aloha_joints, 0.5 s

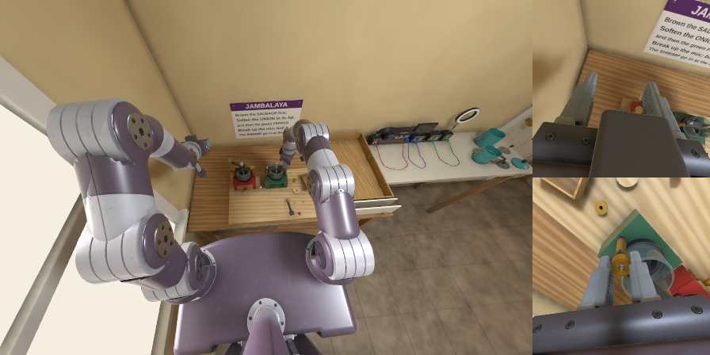R joints -1 70 12 58 0 41 -52, 571 -177 1040, -1 -1 -100, -81 59 1, 24. L joints 3 8 32 116 0 -32 0, 535 216 1297, 82 5 -57, 6 -100 0, 60. Torso joints 980. Base. Camera 10 -7 1841, 52 -5 -85, -10 -100 0
[0.056, 0.146, 0.552, 2.033, 0.001, -0.554, -0.002, 0.64, -0.026, 1.216, 0.209, 1.011, -0.009, 0.720, -0.906, 0.25, 0.980, 0.000, 0.000, 0.000]

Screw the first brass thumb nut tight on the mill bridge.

[0.055, 0.150, 0.551, 2.028, 0.003, -0.551, -0.003, 0.64, -0.025, 1.221, 0.214, 0.994, -0.001, 0.719, 0.180, 0.10, 0.980, 0.000, 0.000, 0.000]
